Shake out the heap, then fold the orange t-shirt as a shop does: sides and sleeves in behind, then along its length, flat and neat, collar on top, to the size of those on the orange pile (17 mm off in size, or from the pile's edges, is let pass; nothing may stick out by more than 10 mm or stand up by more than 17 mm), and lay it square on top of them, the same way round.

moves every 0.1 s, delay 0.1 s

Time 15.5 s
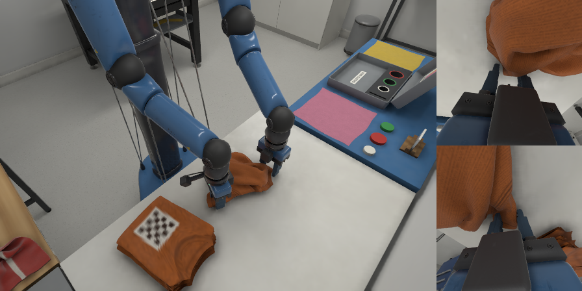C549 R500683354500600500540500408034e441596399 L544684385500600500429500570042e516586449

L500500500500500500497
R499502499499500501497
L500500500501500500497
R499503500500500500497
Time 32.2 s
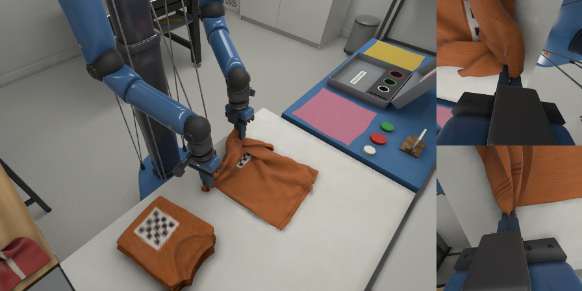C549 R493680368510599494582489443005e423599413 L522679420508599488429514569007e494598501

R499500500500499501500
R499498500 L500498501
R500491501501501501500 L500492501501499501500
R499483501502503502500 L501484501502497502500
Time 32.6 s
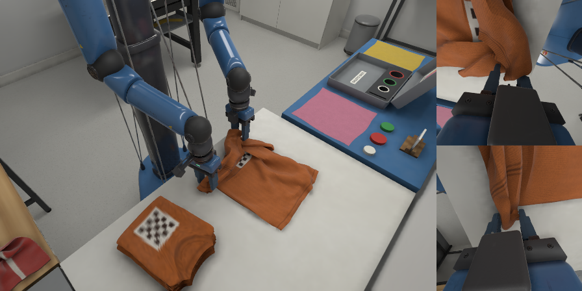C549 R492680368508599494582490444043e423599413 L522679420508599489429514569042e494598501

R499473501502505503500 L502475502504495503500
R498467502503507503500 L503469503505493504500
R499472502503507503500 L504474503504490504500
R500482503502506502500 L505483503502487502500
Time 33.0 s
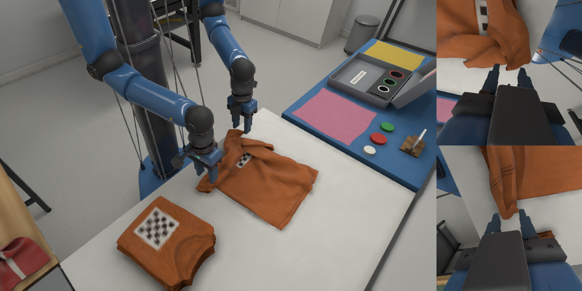C549 R492671368505600496579494439043e423599413 L522670421505600493425508566042e494598500

R501488504501506501500 L507488502501486501500
R501490505501506501500 L509490502501485501500
R502491506500505501500 L511491502501485501500
R503491507500505501500 L512491503501485501500
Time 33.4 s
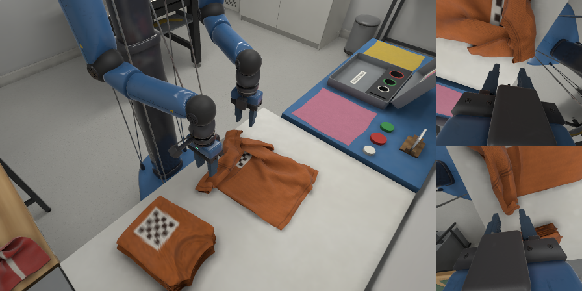C549 R492662370502600499572497431043e423599413 L525662423502600497412504547042e494598498

R503491508501506501500 L514491504501485501500
R504492509501506501500 L515492504501485501500
R505492510501505501500 L516492503501485501500
R504492509501505500500 L516492503501485501500
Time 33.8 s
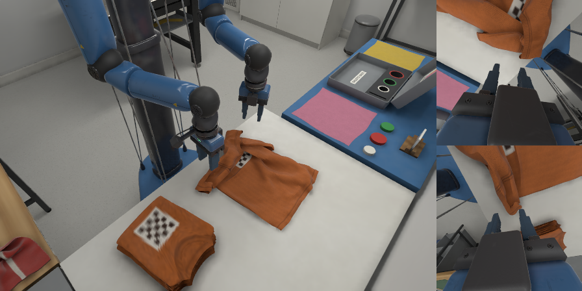C549 R494659374501600499566499425043e423599413 L531659424501600498403501525042e495598496

R503495507501504500500 L512494503501489501500
R502497505 L507497502501494500500
R501498502500501500500 L503499501500497500500
L501499500500499500500
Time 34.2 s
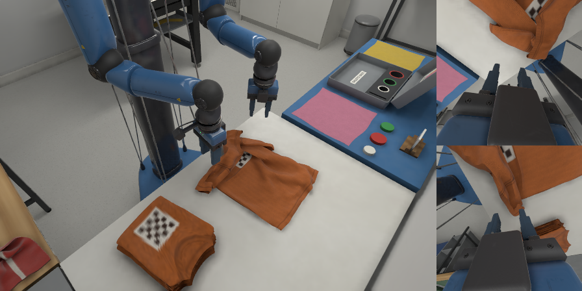C549 R495656377500600500561500421043e423599413 L537656425500600500400500509042e496599494

hold
L500500500
hold
R502501500501500501500 L499501499500504500500
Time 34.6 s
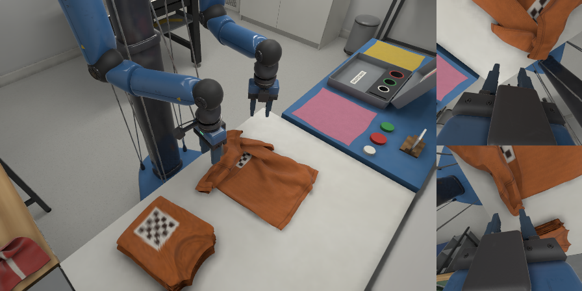C549 R495656377500600500561500421043e423599413 L537656425500600500400500508042e496599494

R504502499502500502500 L498502498500508500500
R506502497502499502500 L498503497500512500500
R508503496503498503500 L498503496500516500500
R508504496504499503500 L497503495500518500500
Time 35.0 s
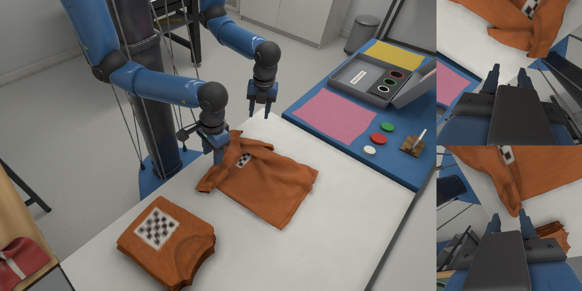C549 R497657376497600503562504421043e426599411 L536657424500600500402500522042e496599493

R508503496503499503500 L497504495500518500500
R508502497503499503500 L497504496500517500500
R507502498504499503500 L497504497500517500500
R507503498504498503500 L497503497500517500500
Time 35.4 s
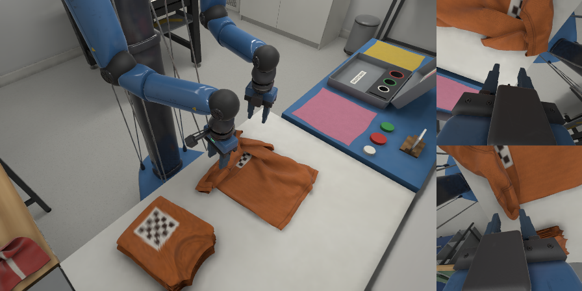C549 R501658375492599508563511423043e433598407 L535659422500600500412500548042e497599492

R507503497503498503500 L497503496500517500500
R506503497503499503500 L497504496500517500500
R506503498503499503500 L497504497500517500500
R506503498503499503500 L498503497500517500500
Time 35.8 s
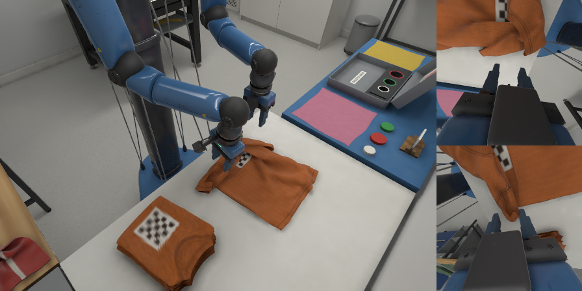C549 R504660374487598513564518425043e440597404 L534661421500600500428500569042e497599491

R506502498504499503500 L498503497500517500500
R506502498504498503500 L498504497500518500500
R505503498503498503500 L498504497500518500500
R504503499503499503500 L498503497500517500500
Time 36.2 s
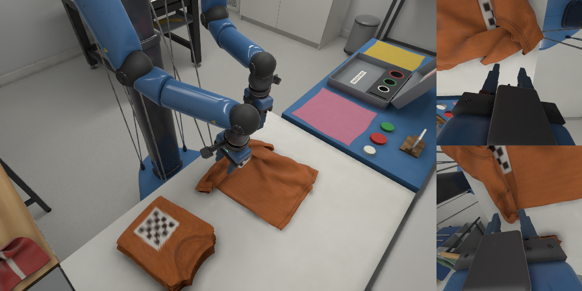C549 R506661373482597518564526428043e446595400 L533662419500600500449500586042e497599491

R503502499503499503500 L498503498500517500500
R502502499503499503500 L498503498500517500500
R502502499504499503500 L498503498499516500500
R503503499504499503500 L498503498499517500500
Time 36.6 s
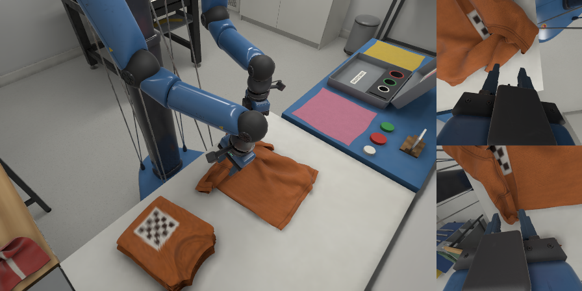C549 R508663372477595523564532430043e451593397 L532664418500600500474500596042e498599490

R502503500503498503500 L499504499500518500500
R501502500503498503500 L499504499500517500500
R500503501503499503500 L499504499500516500500
R498508502503499502500 L498509499500516500500
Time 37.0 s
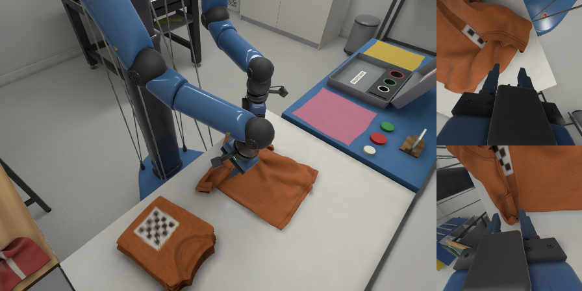C549 R508664372472592527564539434043e457590394 L532666418500600500500500600042e498599490

R496513503503499502500 L498514498500515500500
R495514505503499502500 L498517498500514500500
R494515506502499502500 L499517498500513500500
R493516507 L499518499500510500500
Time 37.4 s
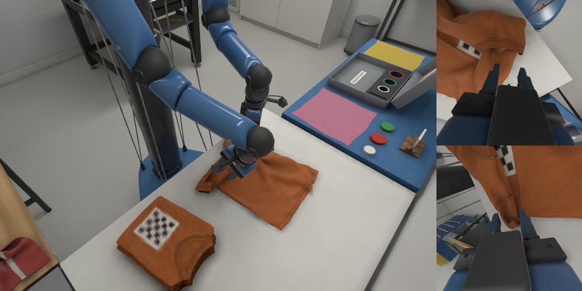C549 R506670374468590531564544437043e460588392 L531672417500600500523500597042e498599488

R493516507501500500500 L499519500500505500500
R494517506 L500519501500502500500
R495515505 L500517501
R496511504 L500513500
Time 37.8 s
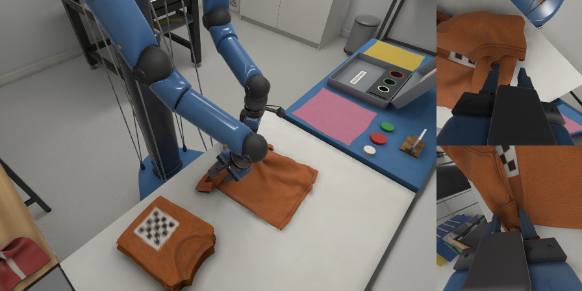C549 R504677377468589532563546438043e461588392 L531681417500600501530499595042e499599486

R497507503 L500508500
R499503502 L500504500
L500504501
hold
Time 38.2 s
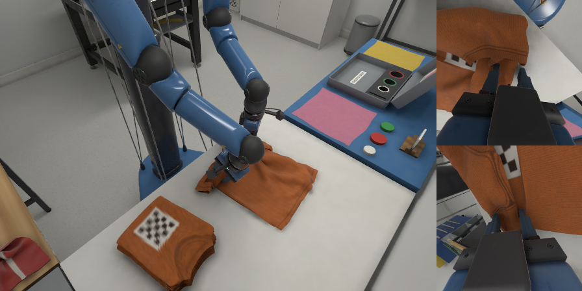C549 R502680378468589532564545437043e461588392 L531683416500600500530500595041e500598485

R500500499
hold
R500500499500500500497 L500503501501500500497
L500502501
hold
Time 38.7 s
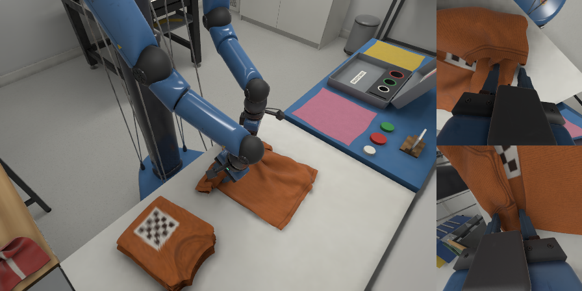C549 R502680378468589532564545437043e460588392 L531683416500600499530501595041e500599486

R500500501 L499502500
L499502499501500500497
R499499501500500500497 L499502499
R499499501 L499502499501500500497
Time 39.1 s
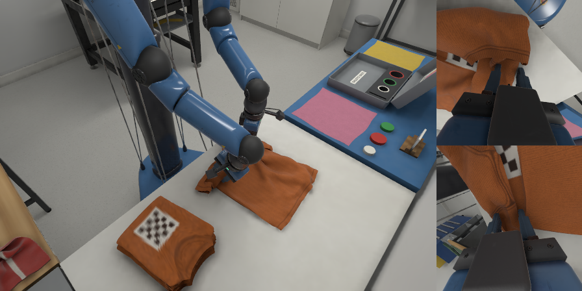C549 R502680378468589532564545437040e460588393 L531683416500600499530501595036e500599485

R499499501500500500497
R499499501 L499502499501499500497
R499500501500500500497
R499500501 L499502499501500500497
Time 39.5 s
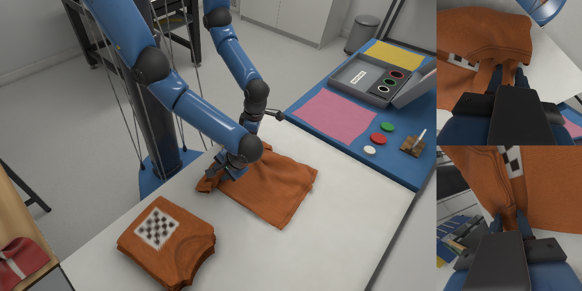C549 R502679379468589532564545437034e459589393 L530683415500600499530501595029e500598485

R499499501500500500497 L499502499
R499499501 L499502499500500500497
R499499501500500501497 L499502499
R499499502 L499502499501500500497
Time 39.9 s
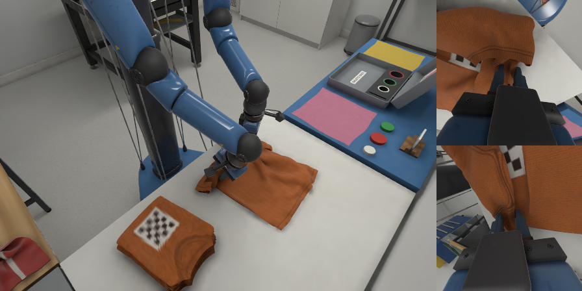C549 R501679379468589532564545437028e458589394 L530683414500600500530500595023e500598484

R499499501500500500497 L499502498
R499500501 L499502499501500500497
R499500501500500500497 L499502499
R499500501 L499502499500500500497
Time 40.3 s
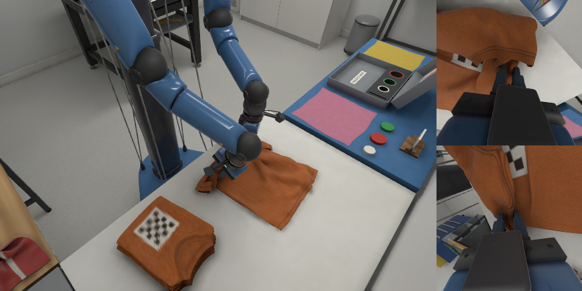C549 R501679380468589532563545437022e457590394 L530683414500600500530500595017e501598483

R499499501500500500497 L499502498
R499499501 L499502499501500500497
R499500501500500500497
R500500500 L500502500500500500497
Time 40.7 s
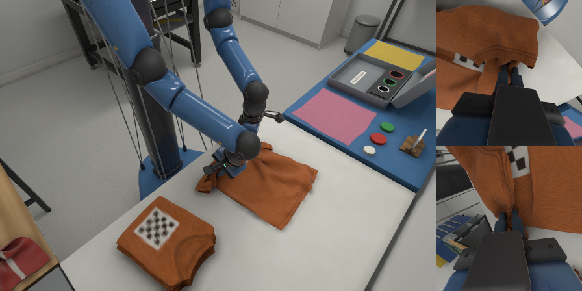C549 R500679380468589532563545437016e456590395 L530683413500600500530500595011e501598483

R501500500500500500497
L500502501501500500497
R500500500500500500497
hold
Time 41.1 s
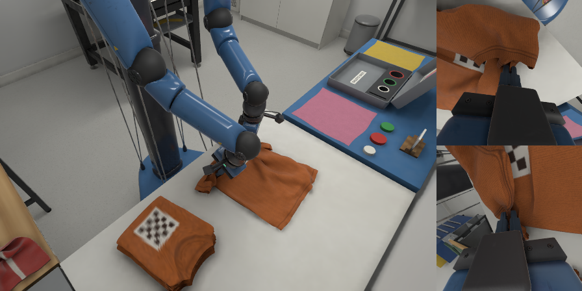C549 R500679380468589532563545437009e456590395 L530683413500600500530500595004e501598483

hold
hold
L500502501500499500508
hold
L500502501500500500490
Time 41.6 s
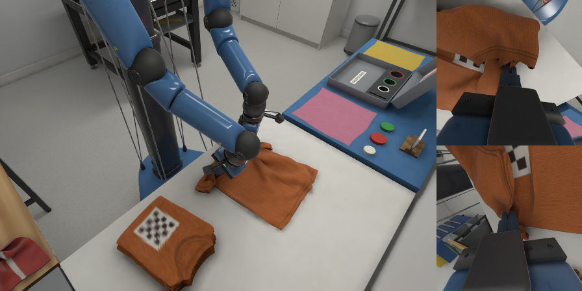C549 R500679380468589532563545437004e456590395 L530683413500600500530500595004e501598483

hold
hold
R499499501499500498500 L500500501501497500500
R497497504496500496500 L500497502501493500500
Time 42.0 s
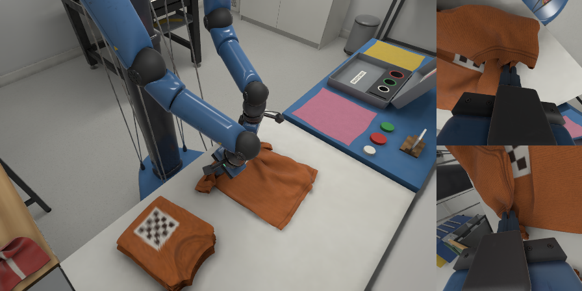C549 R500679380468589531564545437004e456590395 L530683413500600500530500596003e501598483

R494491506493500493500 L501490503500488500500
R493485506491500491500 L502483504500484500500
R494481503490500490500 L503477505500483500500
R497478500490500490500 L505475505499483500500
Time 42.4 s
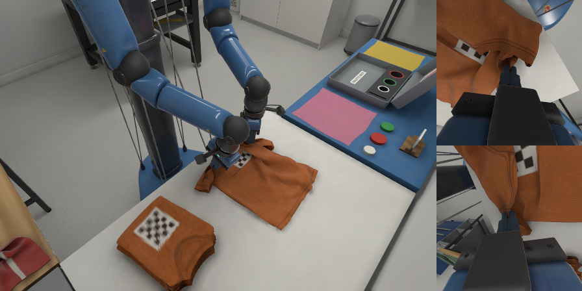C549 R498674382479595521568530433004e443596403 L530677414500600500510500599003e500599485

R499478498491500491500 L508475503498482499500
R501480496493500493500 L509478503497482498500
R503480494493500493500 L510478503496483498500
R503477493493500493500 L512476502496483498500
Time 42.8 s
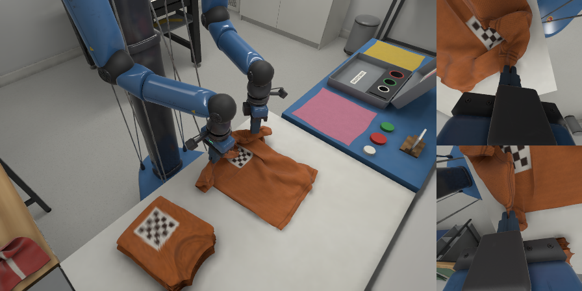C549 R498664381492599508571512430004e431598409 L534667416502600496483504599003e498599489

R503475493493500493500 L514473503496483497500
R504473492493500493500 L515471503496483497500
R505472491493500494500 L516470503496483498500
R506472491494500494500 L516470502496483498500
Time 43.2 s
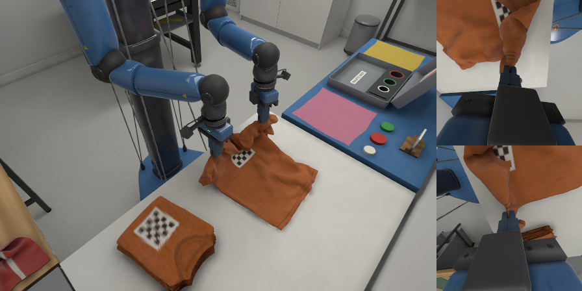C549 R499652378503600498571496430004e425599412 L540654417508599491459512590003e497599492

R508470489493500493500 L517469500495485497500
R510467487493500493500 L519466497494488496500
R513466484493500493500 L522464493494491496500
R517466480493500493500 L524464489493494495500
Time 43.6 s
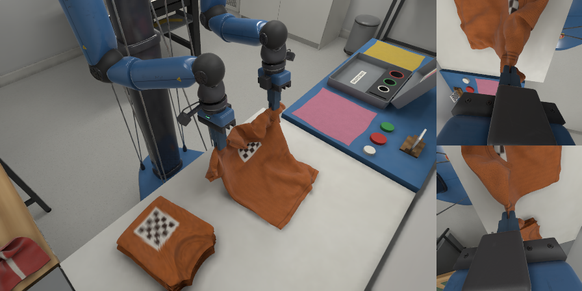C549 R503639373513598487570482431004e424599412 L548640416515598484442521578003e497599492

R520467478493500494500 L525465486493495495500
R521468478494500494500 L525467484494495495500
R522468477494500494500 L525467482494496496500
R522467477494500494500 L525466481494496496500
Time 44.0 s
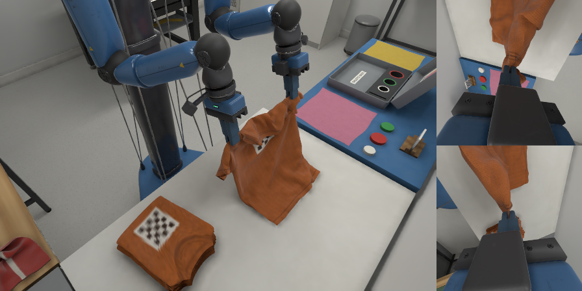C549 R511626364522595479568470433004e431598409 L558626411522595477438532572003e501598485

R521466478494500494500 L524464482493495495500
R521465478493500493500 L523464483493495494500
R520463479492500493500 L522463483493497494500
R519462480493500493500 L521461483493499493500
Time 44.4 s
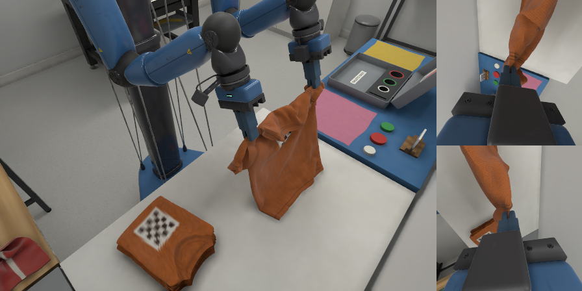C549 R522609353532589469564455437004e440596404 L570609402532590469436544563003e508597476

R518462481493500493500 L521461483492500492500
R518462481492500493500 L520462483492500492500
R518461482492500492500 L519462483493500493500
R517461483493500492500 L518461484493500493500
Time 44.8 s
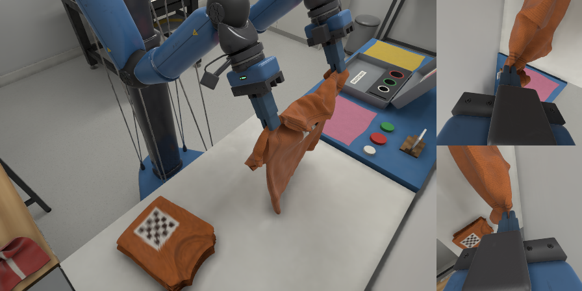C549 R530592344541582459558442443004e449593399 L579592394541581459442558557003e515594468

R513469487494500494500 L514469487494500494500
R508480492496500496500 L508480492495500495500
R504490497498500498500 L503490496
R501496500499500499500
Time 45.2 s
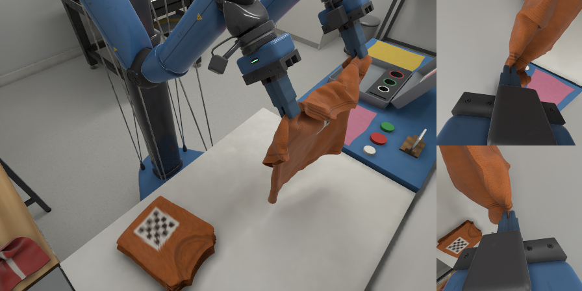C549 R535580339547575454553434448004e455591395 L584580390548575453447567552003e520591462

hold
hold
hold
hold
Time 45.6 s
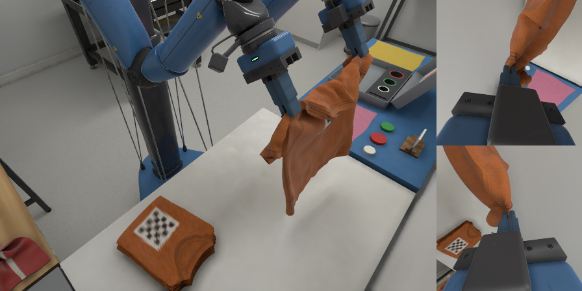C549 R535580340548574453553433448004e456590395 L584580389548574453447567552003e520591462

hold
hold
hold
hold
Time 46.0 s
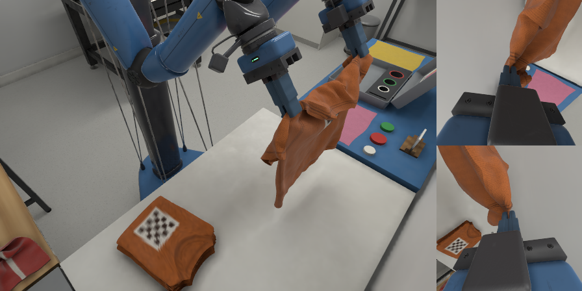C549 R535580340548574453553433448004e456590395 L584580389548574453447567552003e520591462

hold
hold
hold
hold
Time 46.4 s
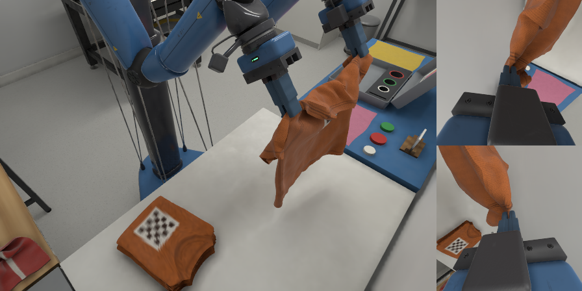C549 R535580340548574453553433448004e456590395 L584580389548574453447567552003e520591462

hold
hold
hold
hold
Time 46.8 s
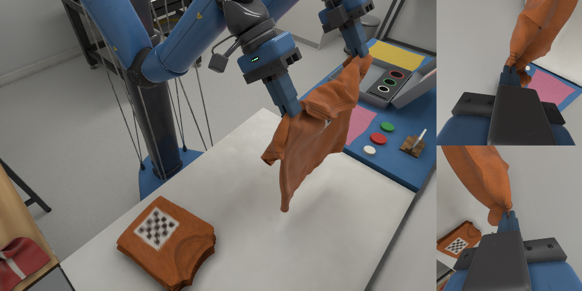C549 R535580340548574453553433448004e456590395 L584580389548574453447567552003e520591462

hold
hold
hold
hold
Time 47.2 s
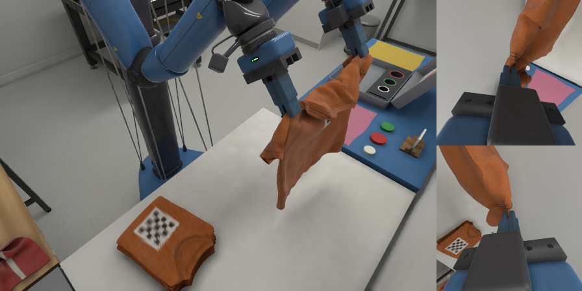C549 R535580340548574453553433448004e456590395 L584580389548574453447567552003e520591462

hold
hold
hold
hold
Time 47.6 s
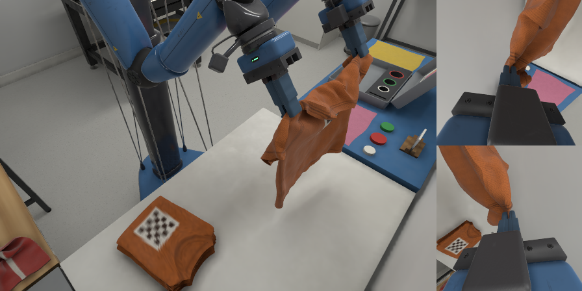C549 R535580340548574453553433448004e456590395 L584580389548574453447567552003e520591462

hold
hold
hold
hold
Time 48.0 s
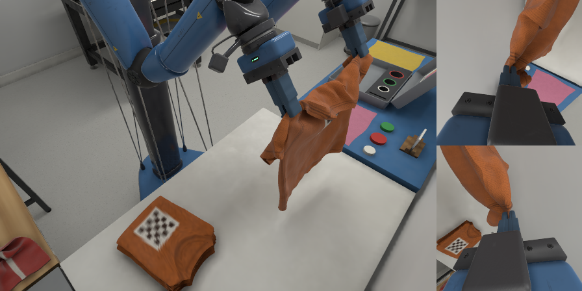C549 R535580340548574453553433448004e456590395 L584580389548574453447567552003e520591462

R503507494 L506507496
R508514487 L513514492
R513519481 L519519488
R515520479 L521520485
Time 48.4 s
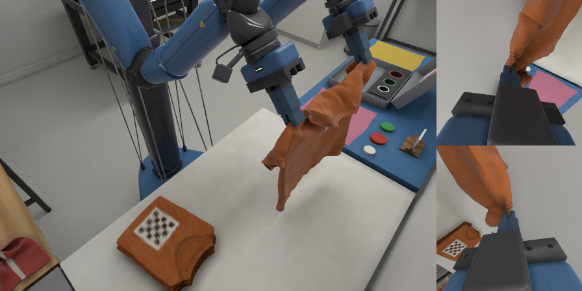C549 R538584336548575453553433448004e456590394 L588584387548575453447567552003e521591462

R511515485 L515515489
R503502496499500499500 L504502497499500499500
R485465515496500496500 L485464515496500496500
R468428532493500493500 L468427532493500493500
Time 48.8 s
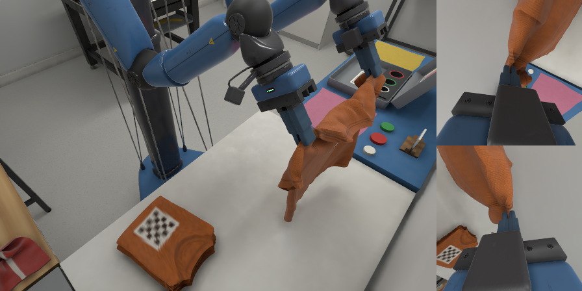C549 R542589330548574453553433448004e456590393 L593589383548574453447567552003e522590461

R462423538492500492500 L462423538493500492500
R483499517497500497500 L483500517498500497500
R510584490503500504500 L510585489503500503500
R523584477505500506500 L523583476504500505500
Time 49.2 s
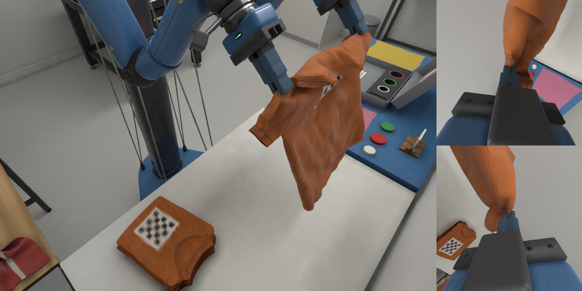C549 R531575342553567448548425453004e453592397 L582575394553567448452574547003e519592464

R524536476505500504500 L524535476504500504500
R521505479504500503500 L521505480504500504500
R514492486502500503500 L514492487
R492459508498500499500 L492459508498500498500
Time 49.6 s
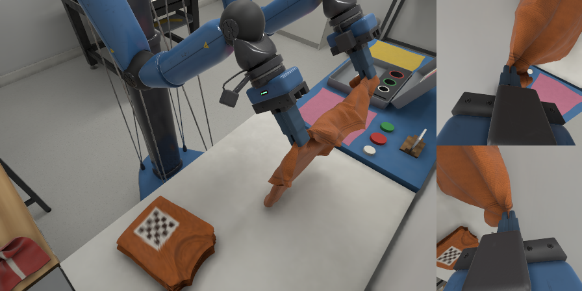C549 R541591331549573453552432449004e453592395 L593591384548573452448568552003e519592464

R469424531494500493500 L469425531494500494500
R460419539492500492500 L460420539492500492500
R480493519 L481493519
R509579491500500500500 L509579491501500501500
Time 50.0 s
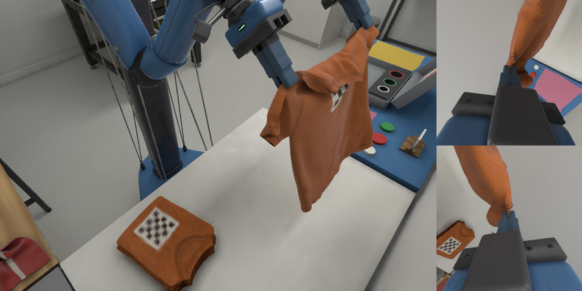C549 R530564342555564447546423455004e456590395 L581564395555564446454577545003e521591462

R519585481502500502500 L519584481
R515538485 L515537485
R509504491 L509505491
R503495496 L504495496
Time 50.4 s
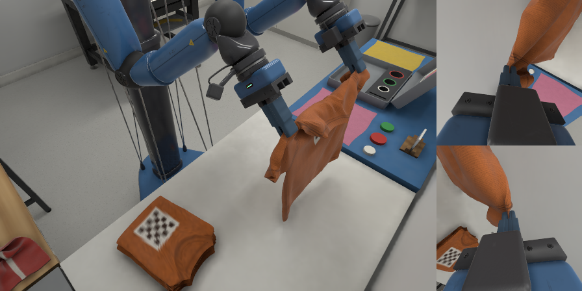C549 R536590336553567448548426453004e446595400 L588590388553567448452574547003e513595471

R499494500 L500494501
L498496502
hold
R501501499
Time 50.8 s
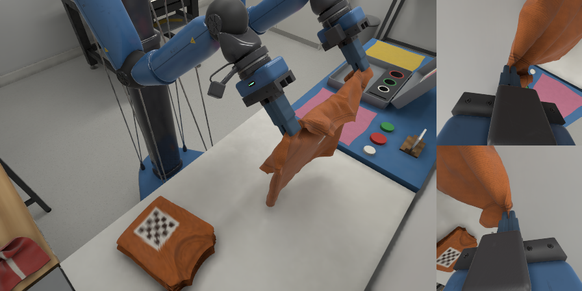C549 R536588336553567448548425454004e448594399 L588588388553567448453575547003e515594470

hold
hold
hold
hold
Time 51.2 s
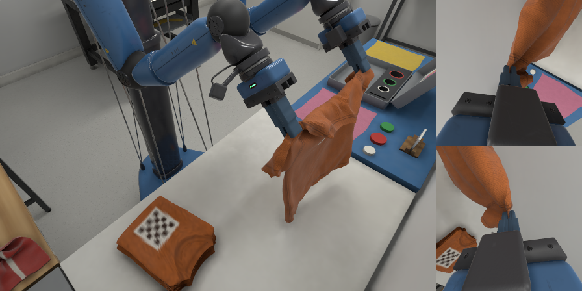C549 R537589335553567448548426453004e448594399 L589589388553567448452574547003e515594469

hold
hold
hold
hold
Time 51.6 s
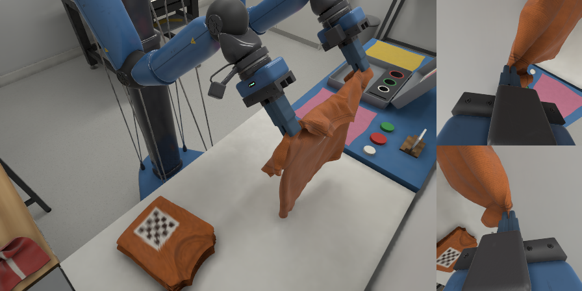C549 R536588336553567448548425454004e448594399 L588588388553567448453575547003e515594469

hold
hold
hold
hold
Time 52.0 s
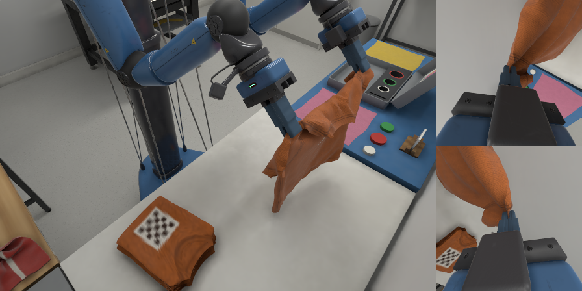C549 R537589336553567448548426453004e448594399 L588589388553567448453574547003e515594469

hold
hold
hold
hold
